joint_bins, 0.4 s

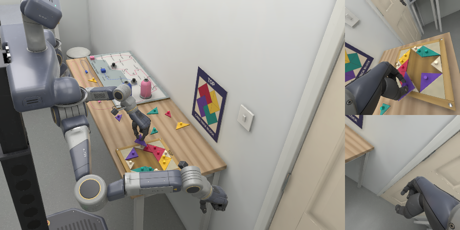R joints 87 69 -79 70 80 -58 -23, 476 -559 143, 0 0 -100, 100 0 0, 18, tips 15 24 125, 15 70 126, 7 43 74, -10 40 66, -22 39 60. L joints 28 27 -69 101 30 -73 -6, 421 -24 75, -1 1 -100, -59 81 1, 1, tips 15 -34 124, 16 -57 125, 6 -44 66, -10 -41 60, -22 -41 54. Torso joints 660. Base. Camera -54 -1153 1094, 40 71 -58, 89 -44 8

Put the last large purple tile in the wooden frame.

128 128 128 128 128 128 128 47 128 128 128 128 128 128 128 128 128 128 128 128 128 128 128 94 127 134 125 73 123 210 0 128 128 128 128 128 128 128 128 128 128 128 128 128 128 128 128 128 128 128
